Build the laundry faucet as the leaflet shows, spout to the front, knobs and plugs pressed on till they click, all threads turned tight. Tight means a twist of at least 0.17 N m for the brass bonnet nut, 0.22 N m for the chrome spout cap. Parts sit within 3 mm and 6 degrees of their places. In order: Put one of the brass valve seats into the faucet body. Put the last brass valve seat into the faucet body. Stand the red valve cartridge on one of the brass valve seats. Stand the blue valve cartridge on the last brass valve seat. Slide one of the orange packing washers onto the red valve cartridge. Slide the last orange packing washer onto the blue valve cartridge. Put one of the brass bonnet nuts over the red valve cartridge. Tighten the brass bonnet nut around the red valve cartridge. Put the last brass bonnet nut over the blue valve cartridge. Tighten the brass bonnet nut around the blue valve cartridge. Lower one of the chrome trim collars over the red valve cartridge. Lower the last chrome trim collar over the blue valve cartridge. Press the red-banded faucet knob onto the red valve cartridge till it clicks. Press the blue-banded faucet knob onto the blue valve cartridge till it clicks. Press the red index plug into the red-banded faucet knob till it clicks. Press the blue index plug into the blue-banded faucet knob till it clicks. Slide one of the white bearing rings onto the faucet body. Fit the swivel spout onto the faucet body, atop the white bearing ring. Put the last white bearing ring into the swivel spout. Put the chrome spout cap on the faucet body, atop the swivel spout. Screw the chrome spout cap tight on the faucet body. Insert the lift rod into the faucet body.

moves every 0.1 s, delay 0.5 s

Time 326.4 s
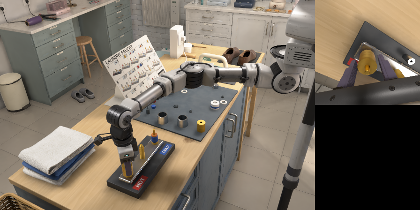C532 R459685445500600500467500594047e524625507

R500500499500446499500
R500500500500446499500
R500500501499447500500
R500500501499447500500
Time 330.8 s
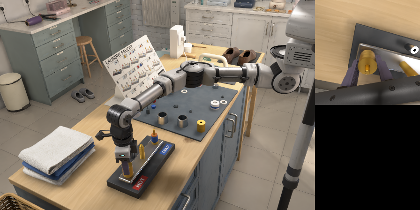C532 R458685445500600499514501599037e524625507

R500501501501554499500
R500501500501553499500
R500501500501536499500
R500501500501514499500
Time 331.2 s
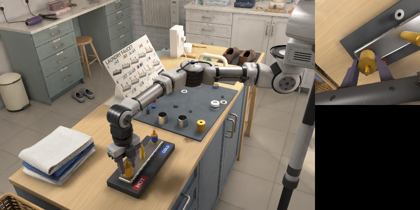C532 R458685445499600499581501559037e524624507

hold
hold
R500501500501500499510
hold
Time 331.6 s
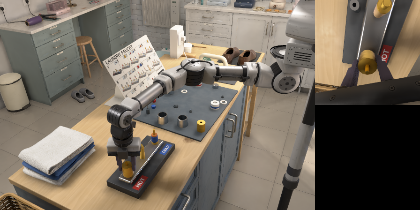C532 R458685445499600499599501486037e524623507

hold
hold
R501499500500491500500
R500499500500471500500
R500500500500454500500
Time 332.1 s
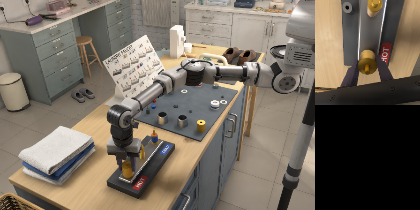C532 R458685445499600500598500480038e524623507

R500500500500447499500
R500500501499447499500
R500500500499447500500
R500500500500446500500
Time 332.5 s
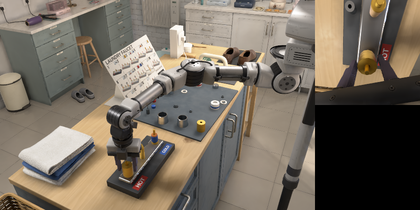C532 R459685445500600500600500491047e524623506

R500500499500446500500
R500500499500447500500
R500500500500447499500
R500500500499447499500
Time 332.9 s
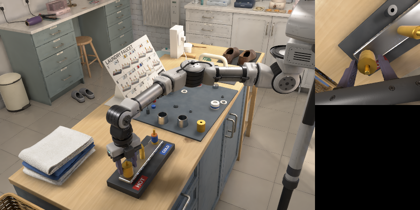C532 R459685445500600500577500564047e524624506

R500500500499447500500
R500500501500447500500
R500500500500446500500
R500500499499446499500
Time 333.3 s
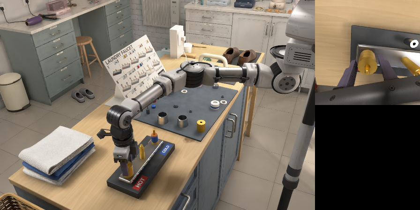C532 R459685445500600500507500600047e524624506

R500500500499447499500
R500500500500447500500
R500500500500447500500
R500500500500446500500
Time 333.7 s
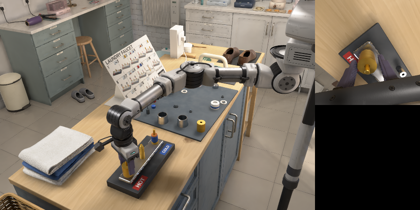C532 R459685445500600500433500575047e524625507

R500500500499446499500
R500500500500447499500
R500500500500447500500
R500500500500447500500
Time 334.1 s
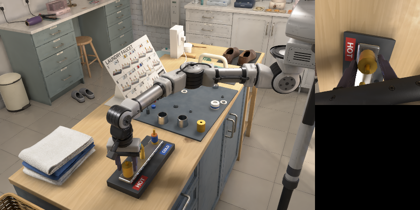C532 R459685445500600500400500503047e524626507

R500500500500447499500
R500500500500447499500
R500500500499446499500
R500500500499455500500
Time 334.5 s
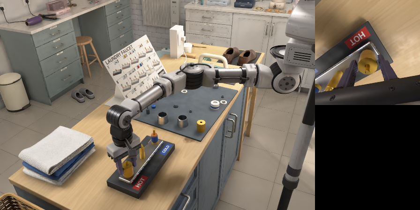C532 R459685445500600500428500430047e524627507

R500500500500476500500
hold
R500500500500499500500
hold
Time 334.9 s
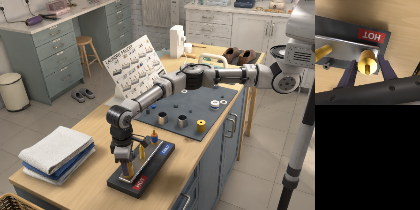C532 R459685445500600500501500400047e524627506

hold
R500500500500500500460
R500500500500500500460
R500500500500500500460
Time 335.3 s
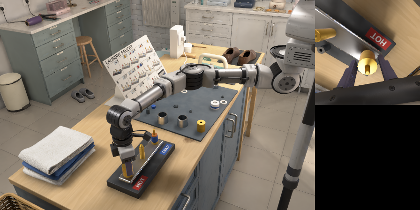C532 R459685445500600500532500405047e524627507

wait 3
R500500500500500500460
R500500500500500500490
R500500500500509500490
R500500500500529500490
R500500500501546500500
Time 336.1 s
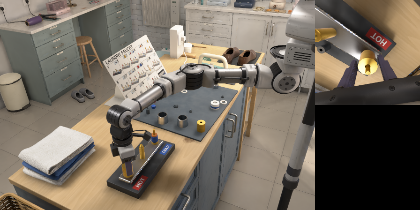C532 R459685445500600500532500405040e524627507

R500500500501553500500
R500500500501553501500
R500500501501553501500
R500500501501553500500
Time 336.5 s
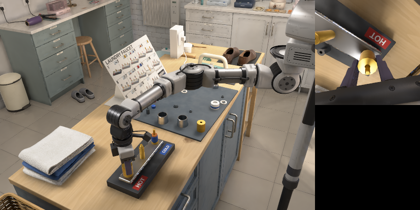C532 R459685445500600500522500402038e524627507

R500500500501554500500
R500500500501554500500
R500500500501553500500e500502498
R500500501500553500500
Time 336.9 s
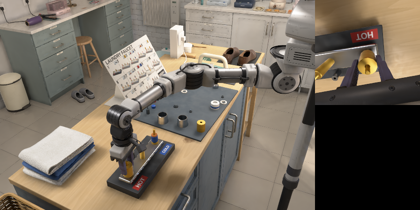C532 R459685445500600500447499415038e524627507

R500500500500553500500
R500500500501554500500
R500500500501554500500
R500500501500553500500
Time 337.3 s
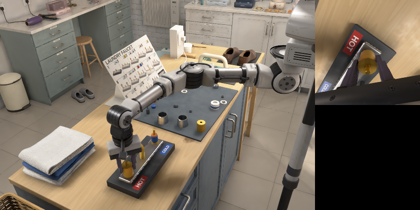C532 R458685445500600500402500480038e524626507

R500500501500553501500
R500501501501553501500
R500501500501553500500
R500501500501554500500
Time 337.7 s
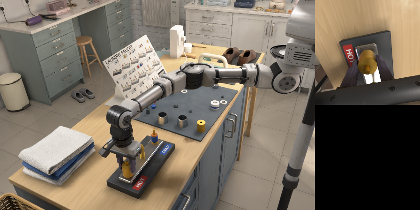C532 R458685445500600500418500557038e524626507

R500501501502554500500
R500501501502553500500
R500501501502553500500
R500501501502554500500
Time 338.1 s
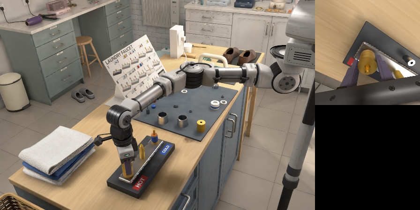C532 R458685445500600499483501599038e524626507

R500501500501554500500
R500501500501553500500
R500501500501553500500
R500501500500545500500
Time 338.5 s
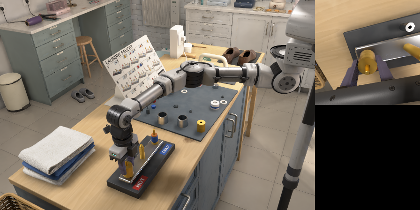C532 R458685445500600499560501580038e524625507

R500500500500525500500
hold
hold
R500500500500500499510
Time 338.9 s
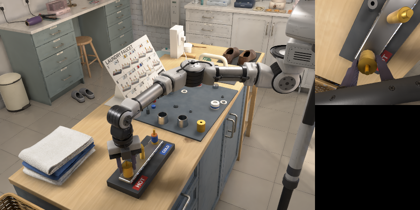C532 R458685445499600500599501513038e524624507

hold
hold
hold
R500500500500498500500
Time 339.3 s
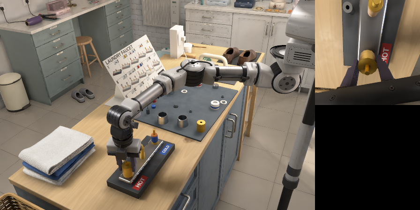C532 R458685445500600500598500481038e524623507

R500500500500482500500
R500500500500461500500
R500500500500449500500
R500500500499447499500
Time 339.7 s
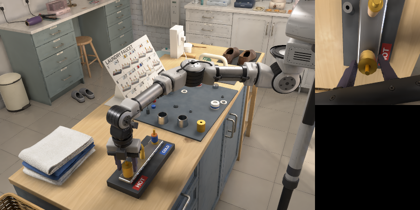C532 R458685445500600500598500481048e524623506

R500500500499447499500
R500501500500446500500
R500501500500446500500
R500500500500447500500
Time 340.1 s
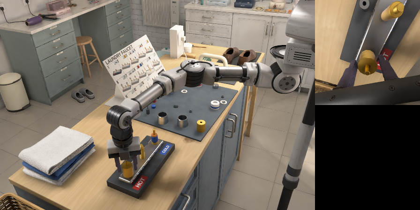C532 R458685445500600500598500519048e524623506

R500500500500447500500
R500500500500447499500
R500500500499447499500
R500500500499446500500
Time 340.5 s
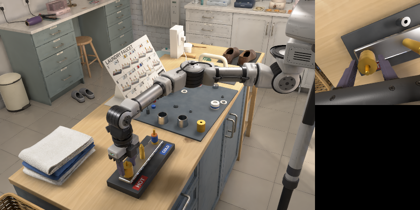C532 R458686445500600500554500584048e524625506

R500500500500446500500
R500500500500447500500
R500500500499447499500
R500500500499447499500
